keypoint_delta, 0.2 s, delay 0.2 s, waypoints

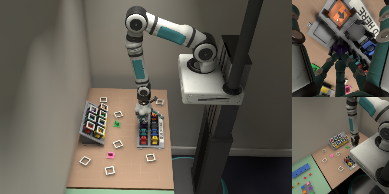R 20 1313 1306, 0 100 0, -19 0 -98, 82, tips 0 -119 127, 111 -36 129, 5 7 147, 12 -17 93, -11 -4 148. Base. Camera 2219, 2 65 76, 100 -3 0

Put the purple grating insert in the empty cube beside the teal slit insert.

R500508499499501495501501504t500500500i500500500m492493494r500500500l510506495 B500500500
